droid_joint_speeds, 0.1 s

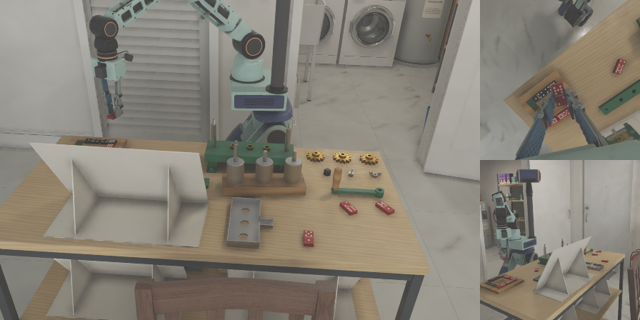R joints -21 43 27 72 -20 69 -13, 510 359 157, 1 0 -100, -89 46 -1, 26. Torso joints 318. Base. Camera 142 1757 794, -4 -86 -51, -100 4 3

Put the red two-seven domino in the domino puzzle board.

[-0.01, -0.05, 0.00, 0.06, 0.00, -0.02, 0.03, 1.00, 0.000, 0.209, 0.001, 0.09]
